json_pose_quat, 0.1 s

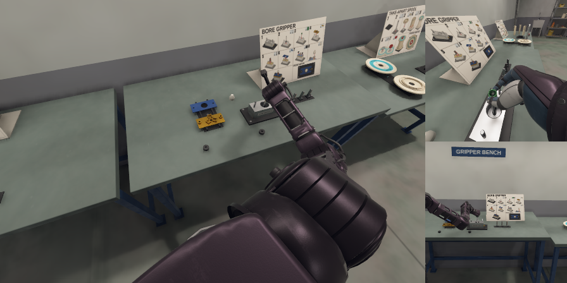R 429 -603 135, 63 -19 -75, -29 -96 0, 6, tips 13 27 105, 13 53 105, 6 38 53, -8 35 47, -18 35 43. Base. Camera 107 -46 618, 45 -33 -83, -60 -80 0
{"arm": {"position": [0.429, -0.603, 0.135], "rotation": [0.053, 0.926, -0.139, 0.346], "gripper": 0.006, "thumb": [0.013, 0.027, 0.105], "index": [0.013, 0.053, 0.105], "middle": [0.006, 0.038, 0.053], "ring": [-0.008, 0.035, 0.047], "little": [-0.018, 0.035, 0.043]}, "base": [0.000, 0.000, 0.000]}

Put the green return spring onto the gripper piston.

{"arm": {"position": [0.429, -0.603, 0.117], "rotation": [0.053, 0.926, -0.139, 0.347], "gripper": 0.000, "thumb": [0.014, 0.042, 0.100], "index": [0.015, 0.039, 0.100], "middle": [0.005, 0.038, 0.053], "ring": [-0.008, 0.035, 0.048]}}
